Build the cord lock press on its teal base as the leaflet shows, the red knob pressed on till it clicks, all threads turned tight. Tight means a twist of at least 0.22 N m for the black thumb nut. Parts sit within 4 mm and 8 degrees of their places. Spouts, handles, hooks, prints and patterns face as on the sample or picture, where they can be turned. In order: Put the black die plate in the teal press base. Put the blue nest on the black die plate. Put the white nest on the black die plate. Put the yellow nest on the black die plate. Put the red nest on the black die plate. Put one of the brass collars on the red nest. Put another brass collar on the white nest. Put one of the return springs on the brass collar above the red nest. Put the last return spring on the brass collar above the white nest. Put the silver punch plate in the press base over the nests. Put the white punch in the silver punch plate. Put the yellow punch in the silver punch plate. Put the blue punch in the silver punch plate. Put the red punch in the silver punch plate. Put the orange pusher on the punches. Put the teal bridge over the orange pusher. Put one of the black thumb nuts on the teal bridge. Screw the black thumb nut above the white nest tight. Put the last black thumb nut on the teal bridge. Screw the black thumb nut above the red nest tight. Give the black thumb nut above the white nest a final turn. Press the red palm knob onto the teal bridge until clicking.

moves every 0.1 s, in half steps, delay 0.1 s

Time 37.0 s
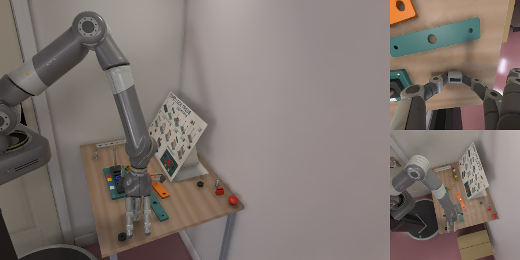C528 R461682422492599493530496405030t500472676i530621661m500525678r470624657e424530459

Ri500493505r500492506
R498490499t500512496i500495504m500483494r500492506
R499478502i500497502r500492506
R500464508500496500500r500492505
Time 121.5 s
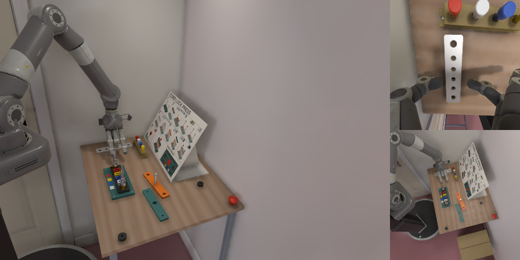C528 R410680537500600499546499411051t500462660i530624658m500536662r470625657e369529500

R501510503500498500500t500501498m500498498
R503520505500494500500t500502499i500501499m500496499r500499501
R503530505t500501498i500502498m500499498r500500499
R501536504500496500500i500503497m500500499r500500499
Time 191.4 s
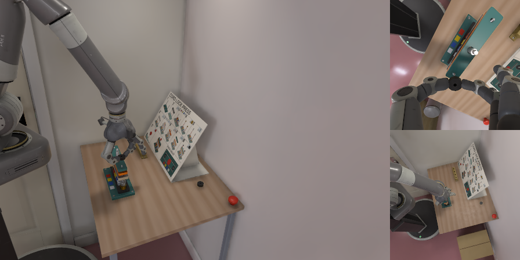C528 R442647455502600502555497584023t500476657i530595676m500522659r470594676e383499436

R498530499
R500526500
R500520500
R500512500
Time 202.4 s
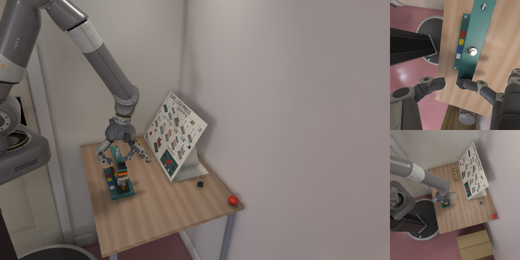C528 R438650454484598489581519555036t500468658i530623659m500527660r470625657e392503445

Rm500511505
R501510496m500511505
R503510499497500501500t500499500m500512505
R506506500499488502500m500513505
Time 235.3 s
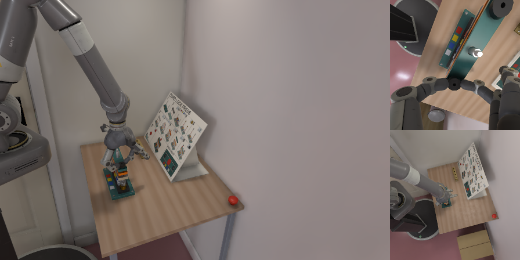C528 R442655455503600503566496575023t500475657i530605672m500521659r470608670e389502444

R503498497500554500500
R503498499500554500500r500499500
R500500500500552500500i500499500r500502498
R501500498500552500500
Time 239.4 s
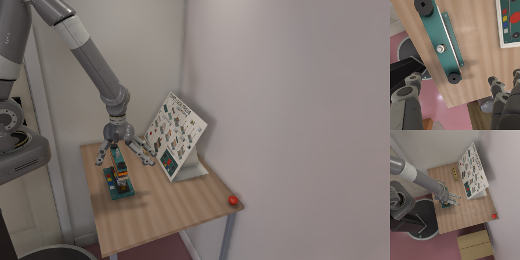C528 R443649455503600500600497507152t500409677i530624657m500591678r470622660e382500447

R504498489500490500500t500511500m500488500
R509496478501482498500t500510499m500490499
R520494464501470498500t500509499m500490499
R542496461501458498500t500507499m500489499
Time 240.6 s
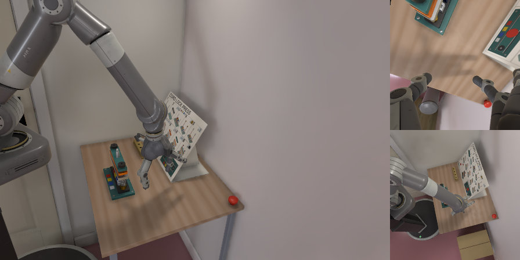C528 R484655444509599508557488581092t500435676i530624657m500550678r470621660e411512440

R620524500500448485500t500510500m500495500
R618526503498446485500t500510500m500495500
R618526505498446485500t500510500m500496500
R619526508497446484500t500512500
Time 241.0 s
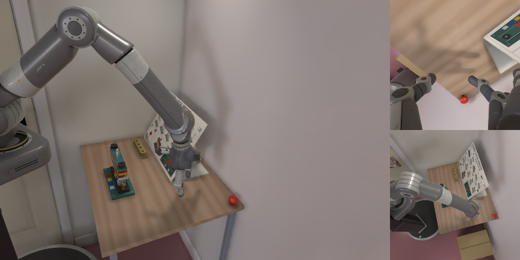C528 R510660444513598512519486597072t500445676i530624657m500541678r470621660e427526433

R620526510495446482500t500512500
R615526513495446482500t500503500i500500501m500494499r500503497
R611526514495448484500t500511498i500497503m500479495r500501499
R601524513495454484500t500502500i500500501m500497500r500504496
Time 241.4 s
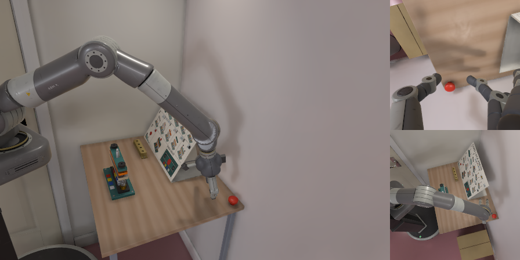C528 R536666446518597516476489596056t500457676i530625657m500537678r470621660e441544428

R587520510496462486500t500503500m500506501
R568514511495470488500r500505496
R544510507497480491500i500501499
R523506507500488494500r500505496
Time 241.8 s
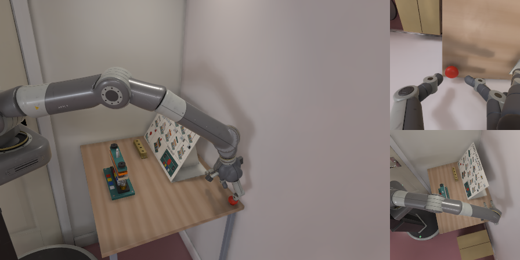C528 R555671447521596518448495585051t500460676i530624657m500534678r470621661e450565426

R510500503r500502498
hold
Rr500501499
hold
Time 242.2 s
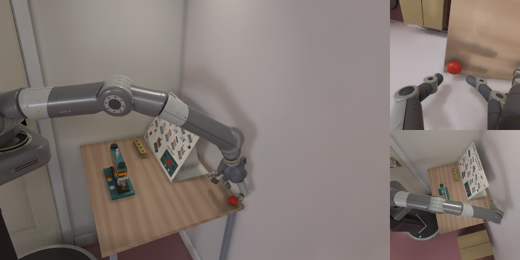C528 R558671448523596519443497582053t500460676i530625657m500536678r470623659e451569426

hold
R500512500
R501524503
R503536503
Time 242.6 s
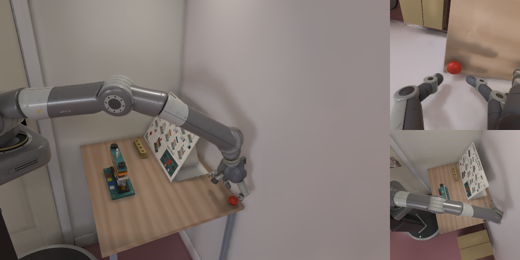C528 R558672448523595519443497582053t500460676i530625657m500536678r470623658e451570426

R503540503
R499534502
R500522500t500504500m500497500
R500512500t500512500m500489500
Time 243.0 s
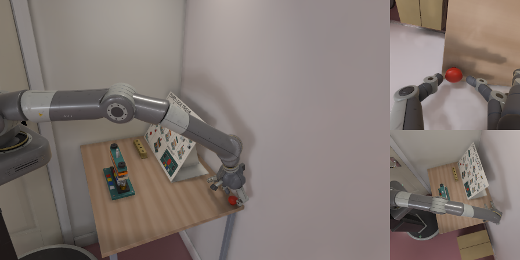C528 R559680449523596519443497582053t500460676i530625657m500536678r470623658e452576427

R500508500
Rt500507499i500498502m500490498r500500499
Rt500515495i500493506m500476491r500497502
Rt500525490i500493506m500460482r500494505
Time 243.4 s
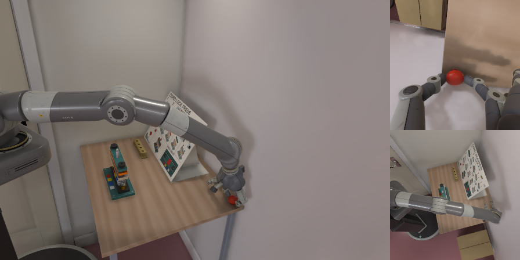C528 R559682449523595519443497582039t500468676i530625657m500530678r470623659e452577427

Rt500528489i500492506m500458480r500494505
Rt500529488i500492506m500456479r500495504
Ri500492506r500495503
R500498500t500529489i500492505r500496503
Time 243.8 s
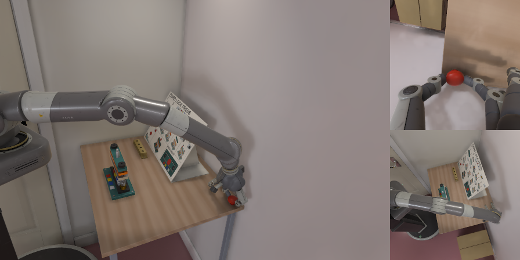C528 R559682449523595519443497582035t500470675i530615665m500528677r470613667e452577427

R500488500i500492505r500497502
R498476499i500492505r500496503
R490458499i500492505r500498501
R477442499498496499500i500492504
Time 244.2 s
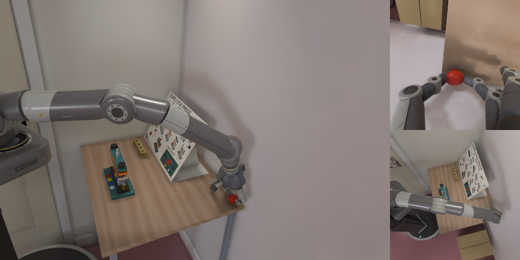C528 R559679449523595519443497582035t500470675i530606671m500528677r470608670e452575427

R453434502498490499500
R430438503500484500500r500497502e462390488
R411442504500482500500i500496501r500496502e453386483
R399444502499480502500
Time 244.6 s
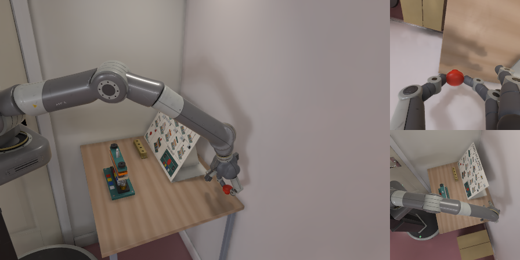C528 R549667449523595520438498578035t500470675i530598675m500528677r470607671e446555425

R391446508499478502500
R390450512499480502500r500497502
R388454517499484502500r500496502
R389456520499486502500
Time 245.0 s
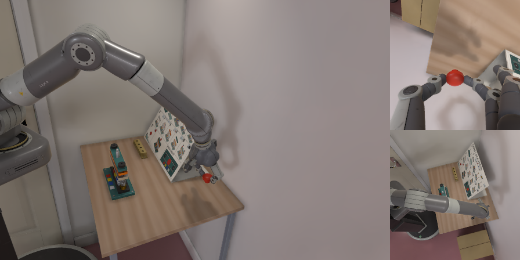C528 R526655451520595523427499568035t500470675i530594676m500528677r470603673e433532420

R388456522501488503500
R389456526501490504500r500498501
R389458526501490504500
R391458527501490503500
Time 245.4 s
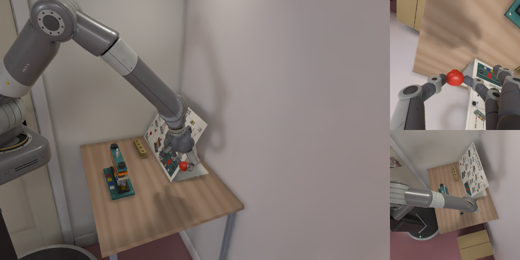C528 R501645455518595524421499561035t500470675i530594676m500528677r470599675e416515419

R389456526501490503500
R389456526499488504500
R390458529499490504500
R390458529501490503500
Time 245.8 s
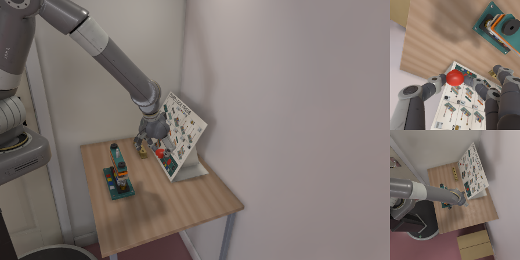C528 R477636461516596525417499555035t500470675i530594676m500528677r470597676e397503421

R389458526501490503500
R389460526501490503500
R395468528501490503500
R402476526501490504500
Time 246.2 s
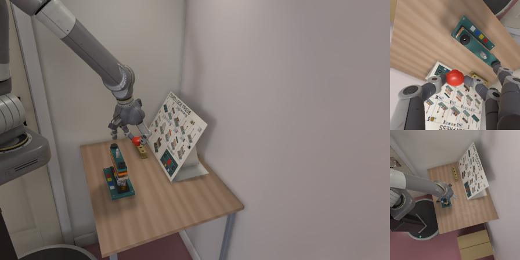C528 R453627466514596526413499549035t500470675i530594676m500528677r470597676e372495427

R423494520501492504500
R445512514501494503500
R470522509
R488522505
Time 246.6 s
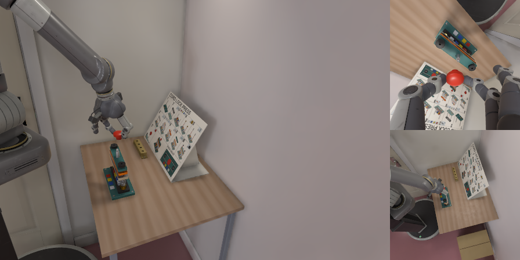C528 R435625471511596527410498544035t500470675i530594676m500528677r470597676e355494432

R497516501
hold
hold
hold
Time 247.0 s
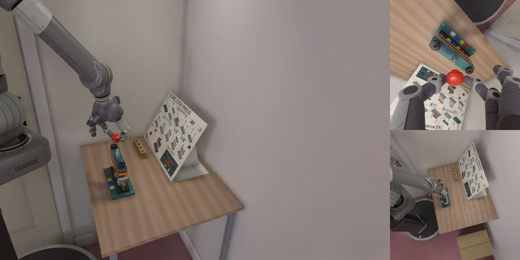C528 R433629471511596527410498544035t500470675i530594676m500528677r470597676e358494432

R502506501
R502514501502500501500
R500524500
R502530501
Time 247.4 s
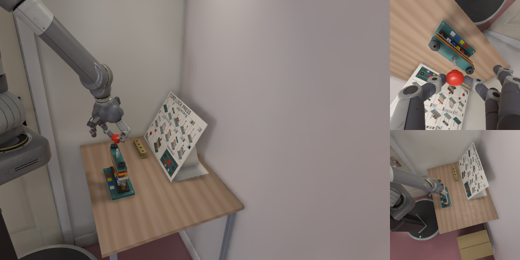C528 R433630471510595528410497544035t500470675i530594676m500528677r470597676e360494431

R500526500
R500518500
hold
R500502500
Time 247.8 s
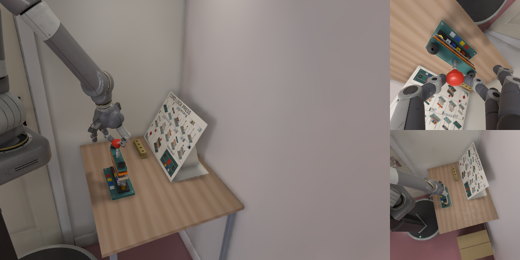C528 R434636471510595528410497544035t500470675i530594676m500528677r470597676e366495430

hold
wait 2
R500502500
R500504500
R500508500
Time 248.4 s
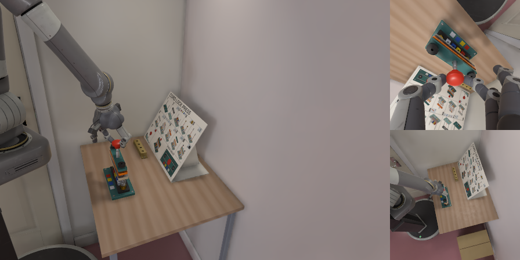C528 R434636471510595528410497544035t500470675i530594676m500528677r470597676e367495429

R500510500
R500510500
R500508500
R500508500
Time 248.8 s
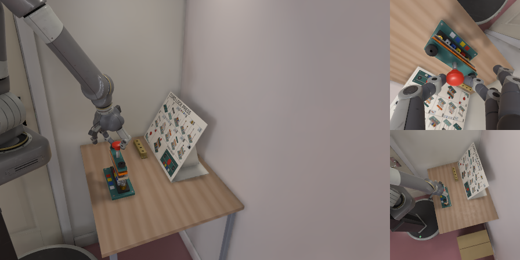C528 R434639471510595528410497544035t500470675i530594676m500528677r470597676e369495429

R500508500
R500506500
hold
hold
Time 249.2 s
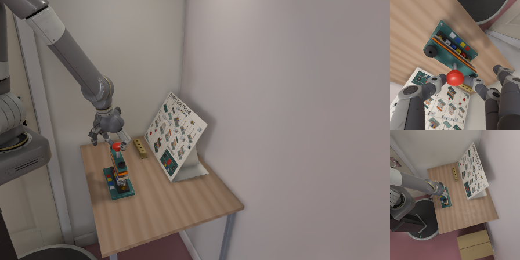C528 R434640471510595528410497544035t500470675i530594676m500528677r470597676e371495428

R500502500
R500508500
R500510500
R500510500
R500512500
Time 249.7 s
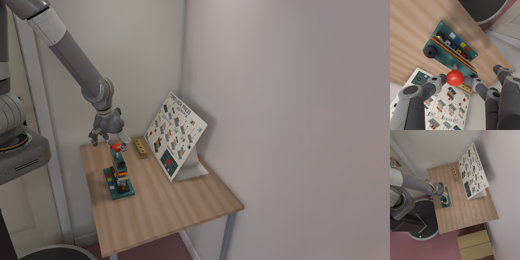C528 R434641471510595528410497544035t500470675i530594676m500528677r470597676e373496428

R500516500
R500518500
R498520499
hold
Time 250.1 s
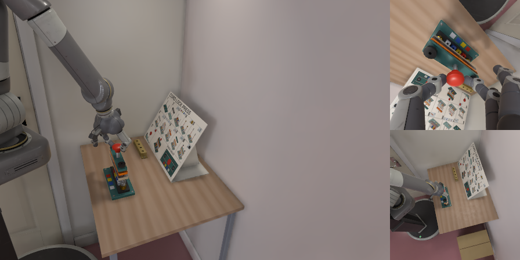C528 R434642471511595528410497544035t500470675i530594676m500529677r470597676e374496428

R498520499
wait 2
R497514501
R497508501
R497502501
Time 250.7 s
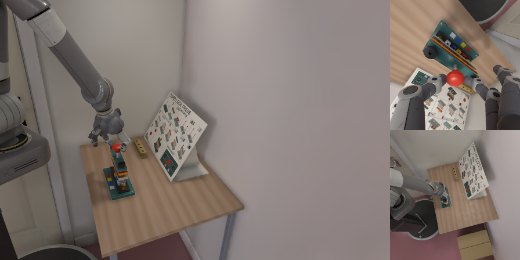C528 R434641471511595528410497544035t500470675i530594676m500529677r470597676e373496428

R500498500
R500494500
R500492500
hold
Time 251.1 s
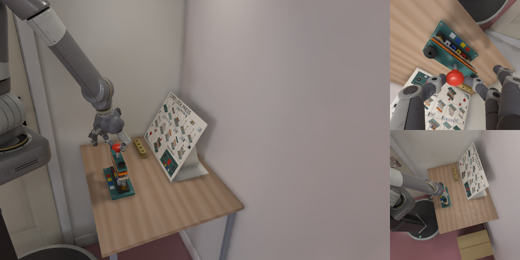C528 R434641471510595528410497544035t500470675i530594676m500528677r470597676e372496428

R500496500
R500498500
R500502500t500522492m500466486
R500504500t500508498m500488497
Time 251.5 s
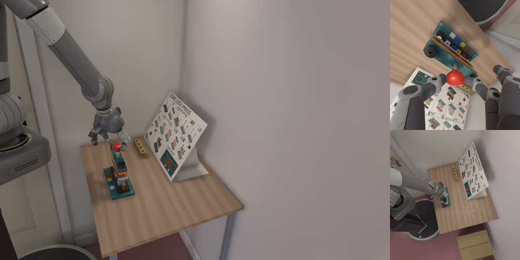C528 R434640471510595528410497544035t500470675i530594676m500528677r470597676e372495428

Rt500499500m500501500
R500500500t500498500m500502500
Rt500497500m500502500
Rt500496500m500503500
Rt500495500i500514493m500504500r500513492
Ri500517491m500504500r500517490
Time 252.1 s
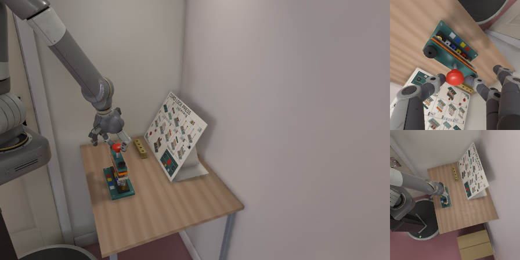C528 R434641471510595528410497544043t500466675i530594676m500532678r470597676e372496428

Ri500521488r500516490
Rt500495500i500514490m500504500r500515489
R500492500t500488500i500512491m500512500r500511491
R500480500t500481500i500509493m500519500r500508493
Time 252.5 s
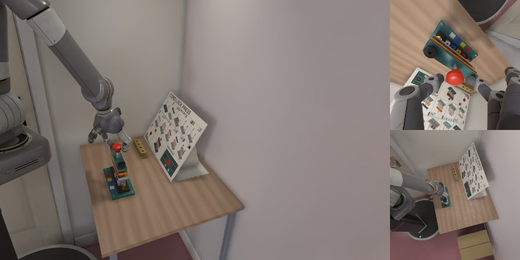C528 R434641471510595528410497544051t500462675i530615664m500536678r470616664e372496428

R502462501r500505496
R504448501t500489500m500510500
R511434504
R519428506
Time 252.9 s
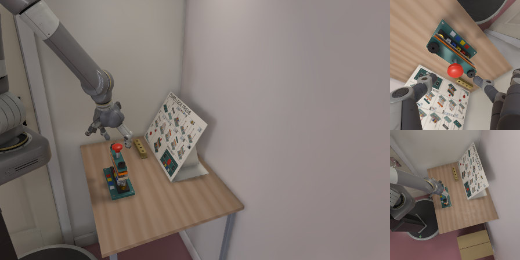C528 R434633472511595528410497544086t500445675i530625657m500554678r470625657e363495430

R527434508
R527446508
R520464508
R513478506
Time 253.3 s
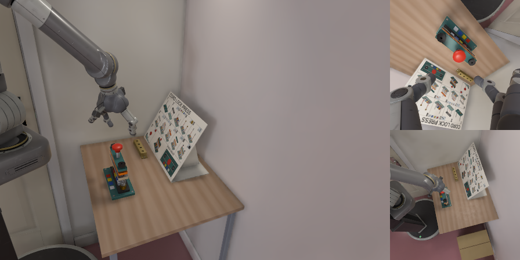C528 R439619473510595528410497544089t500443676i530625657m500555678r470625657e355494432

hold
R502498501
hold
hold
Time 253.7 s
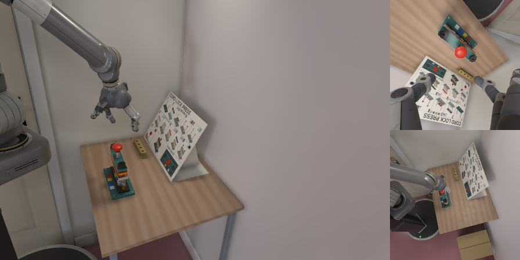C528 R441616474510595528410497544089t500443676i530625657m500555678r470625657e355494432

hold
hold
hold
hold
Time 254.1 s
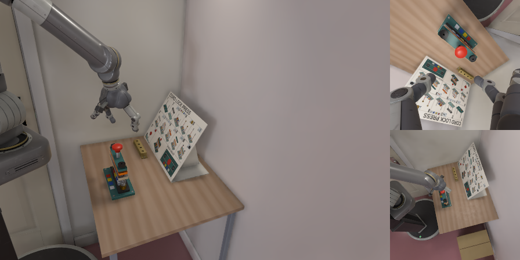C528 R441616474510595528410497544089t500443676i530625657m500555678r470625657e355494432

hold
hold
hold
hold
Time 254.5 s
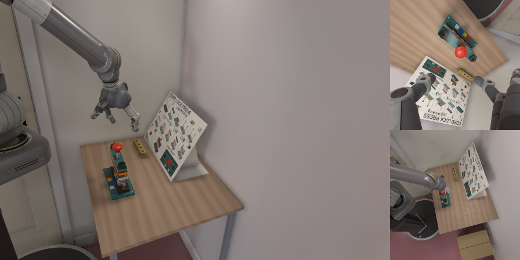C528 R441616474510595528410497544089t500443676i530625657m500555678r470625657e355494432

done
